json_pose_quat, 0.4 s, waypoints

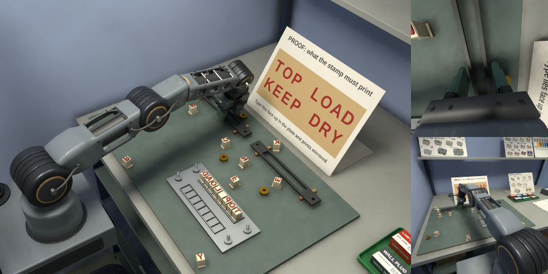R 701 135 41, 0 27 -96, 100 1 0, 47. Base. Camera -12 -851 1070, 39 62 -69, 84 -54 0
{"arm": {"position": [0.701, 0.135, 0.041], "rotation": [0.096, -0.698, -0.703, -0.094], "gripper": 0.047}, "base": [0.000, 0.000, 0.000]}

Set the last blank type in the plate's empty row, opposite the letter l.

{"arm": {"rotation": [0.097, -0.698, -0.703, -0.098], "gripper": 0.000}}
